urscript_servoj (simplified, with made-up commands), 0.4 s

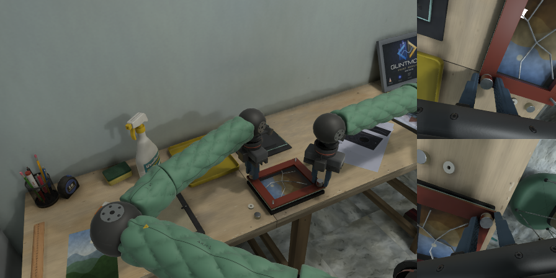R joints 89 37 -86 129 91 -93 -29, 551 -38 55, 0 1 -100, -86 -52 0, 28. L joints 93 44 -91 115 92 -90 -15, 693 133 55, -1 0 -100, -100 -8 1, 27. Torso joints 448. Camera -35 563 844, 75 -29 -60, -42 -90 -9
right: servoj([1.5477, 0.6479, -1.4998, 2.2572, 1.5833, -1.6203, -0.5049])
right: rq_move(190)
left: servoj([1.6278, 0.7667, -1.5964, 2.0009, 1.6098, -1.5653, -0.2602])
left: rq_move(192)
set_torso([0.448])

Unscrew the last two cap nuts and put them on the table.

right: servoj([1.5628, 0.6456, -1.5117, 2.2540, 1.5938, -1.6138, 0.4101])
left: servoj([1.6227, 0.7684, -1.5876, 2.0043, 1.6037, -1.5686, -1.1737])
set_torso([0.447])
